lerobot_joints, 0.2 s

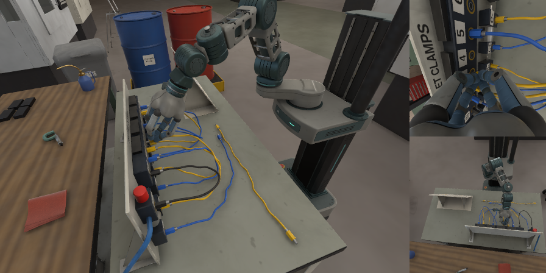R joints 30 -60 28 84 19 35 -123, 734 116 223, 56 2 -83, -61 68 -40, 0, tips 0 -4 157, 14 0 160, 0 13 160, -11 0 158. Torso joints 588. Base. Camera 693 653 632, -18 -74 -65, -96 28 -6
{"j1.pos": 29.8, "j2.pos": -59.7, "j3.pos": 28.4, "j4.pos": 84.4, "j5.pos": 18.7, "j6.pos": 34.7, "j7.pos": -122.9, "grip.pos": 0, "thumb_x.pos": 0.0, "thumb_y.pos": -4.3, "thumb_z.pos": 156.9, "index_x.pos": 14.0, "index_y.pos": 0.0, "index_z.pos": 160.3, "middle_x.pos": 0.0, "middle_y.pos": 13.3, "middle_z.pos": 160.3, "ring_x.pos": -10.9, "ring_y.pos": 0.0, "ring_z.pos": 158.1, "t1.pos": 588.0, "forward.pos": 0.0, "left.pos": 0.0, "turn_left.pos": 0.0}

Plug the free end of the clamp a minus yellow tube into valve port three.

{"j1.pos": 30.5, "j2.pos": -60.8, "j3.pos": 27.8, "j4.pos": 86.0, "j5.pos": 19.0, "j6.pos": 32.6, "j7.pos": -122.2, "grip.pos": 0, "thumb_x.pos": 0.0, "thumb_y.pos": 20.7, "thumb_z.pos": 138.8, "index_x.pos": -30.6, "index_y.pos": 0.0, "index_z.pos": 125.1, "middle_x.pos": 0.0, "middle_y.pos": -31.1, "middle_z.pos": 125.1, "ring_x.pos": 27.8, "ring_y.pos": 0.0, "ring_z.pos": 127.3, "t1.pos": 587.8, "forward.pos": 0.1, "left.pos": 0.0, "turn_left.pos": 0.0}
